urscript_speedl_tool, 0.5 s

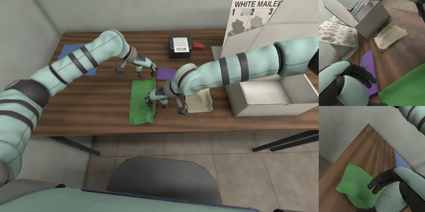R -15 483 259, 0 100 0, -97 0 25, 40, tips 13 14 104, 18 66 105, 3 66 105. L -64 479 412, 0 100 0, -97 0 -23, 40, tips 13 -13 104, 18 -65 105, 4 -65 105. Base. Head 6 54. Camera 565, -1 88 47, 100 1 0

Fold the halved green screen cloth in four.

speedl(in_tool([-0.042, 0.013, -0.014, 0.01, 0.00, 0.54]), a=5) # right
rq_move(130) # right
set_thumb([0.000, 0.000, 0.000]) # right
set_index([0.000, 0.000, 0.000]) # right
set_middle([0.000, 0.000, 0.000]) # right
speedl(in_tool([0.022, 0.088, -0.012, 0.00, 0.01, -0.54]), a=5) # left
rq_move(130) # left
set_thumb([0.000, 0.000, 0.000]) # left
set_index([0.000, 0.000, 0.000]) # left
set_middle([0.000, 0.000, 0.000]) # left
set_base([0.000, 0.000, 0.000])
set_head([0.00, 0.00])
